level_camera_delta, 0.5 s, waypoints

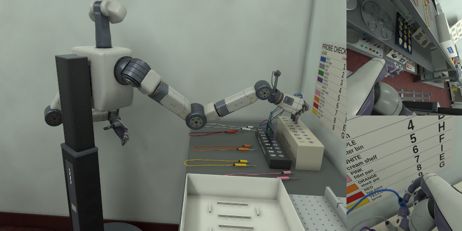R 584 399 1307, 58 61 54, 70 -3 -71, 3, tips 19 34 106, 20 57 108, 6 46 62, -10 44 55, -22 43 51. L -299 576 1449, -24 4 -97, -87 -46 20, 96, tips 15 12 123, 21 -106 124, 4 -106 125, -13 -107 122, -28 -104 102. Base. Camera 591, 0 31 95, 100 -1 0

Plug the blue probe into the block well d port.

R510513512501500495497t501509495i501492496m500499501r500500500l500500500 L500500500501500500500 B500500500
